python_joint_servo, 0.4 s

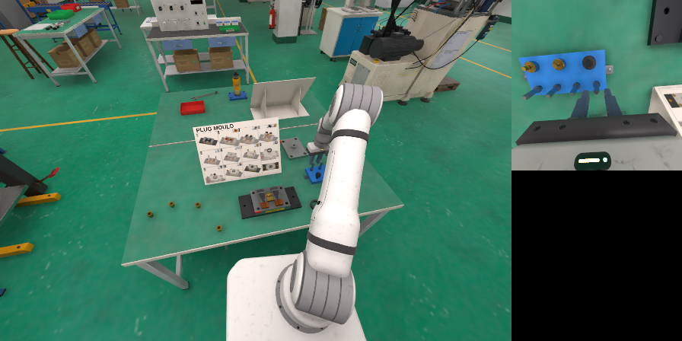R joints 21 51 86 0 42 -28, 635 -216 894, 0 0 -100, -13 99 0, 28. Torso joints 574. Base. Camera 1 144 1601, 64 -5 -76, -8 -100 0
arm.servo_j([0.360, 0.895, 1.506, 0.002, 0.738, -0.490])
arm.gripper.move(0.028)
torso.move(0.574)
base.move(0.000, 0.000, 0.000)

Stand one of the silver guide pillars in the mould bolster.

arm.servo_j([0.359, 0.915, 1.498, 0.001, 0.724, -0.488])
